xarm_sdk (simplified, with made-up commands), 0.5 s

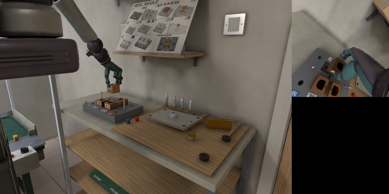R 457 364 146, -5 -6 -100, 98 21 -6, 44, tips 15 17 124, 23 76 126, 6 76 126, -10 43 56, -22 42 51. Base. Camera -9 -557 380, 58 76 -29, 80 -60 -1
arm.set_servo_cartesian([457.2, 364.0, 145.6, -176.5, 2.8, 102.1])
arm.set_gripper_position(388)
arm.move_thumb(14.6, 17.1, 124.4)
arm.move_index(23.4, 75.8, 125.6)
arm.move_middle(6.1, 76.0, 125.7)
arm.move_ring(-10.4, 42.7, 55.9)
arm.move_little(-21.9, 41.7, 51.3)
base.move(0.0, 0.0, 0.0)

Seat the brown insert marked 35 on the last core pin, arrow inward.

arm.set_servo_cartesian([456.2, 373.5, 95.1, -177.0, 2.8, 101.3])
arm.set_gripper_position(256)
arm.move_thumb(16.9, 53.1, 113.4)
arm.move_index(21.7, 57.0, 121.4)
arm.move_middle(5.5, 56.9, 119.5)
arm.move_ring(-10.6, 43.1, 55.7)
arm.move_little(-21.4, 41.2, 51.7)
base.move(-0.1, -0.2, 0.0)
